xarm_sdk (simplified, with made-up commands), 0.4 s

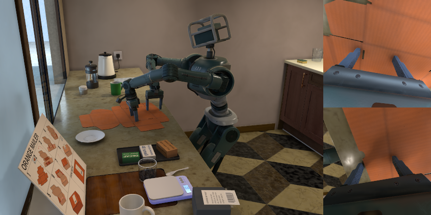R 368 -67 14, 5 0 -100, 98 17 5, 81. L 515 64 16, -12 -2 -99, 16 -99 0, 90. Base. Camera 704 1746 692, -20 -92 -34, -98 21 0
right.set_servo_cartesian([368.3, -67.3, 14.3, 177.4, 0.2, 99.7])
right.set_gripper_position(623)
left.set_servo_cartesian([515.2, 63.9, 15.7, 179.9, 7.1, 9.4])
left.set_gripper_position(695)
base.move(0.0, 0.0, 0.0)

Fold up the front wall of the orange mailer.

right.set_servo_cartesian([378.0, -66.6, 30.9, 166.0, 0.3, 99.4])
right.set_gripper_position(618)
left.set_servo_cartesian([514.6, 63.0, -2.0, 179.9, 8.1, 9.4])
base.move(0.3, -0.1, 0.0)
